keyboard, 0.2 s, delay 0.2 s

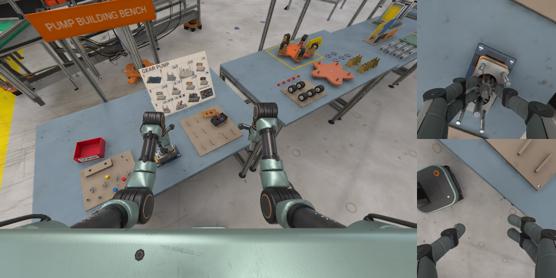R 208 655 400, 0 100 0, 31 0 95, 63, tips 0 -41 145, 12 39 147, -12 39 147. L -221 709 412, -2 100 2, 77 3 -63, 22, tips 0 20 145, 12 -19 147, -12 -19 146. Base. Head 0 56. Camera 777, 0 83 55, 100 0 0

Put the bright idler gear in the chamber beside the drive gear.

L> f4 x15 thumb 0 4 2 index 0 -3 1 middle 0 -2 1
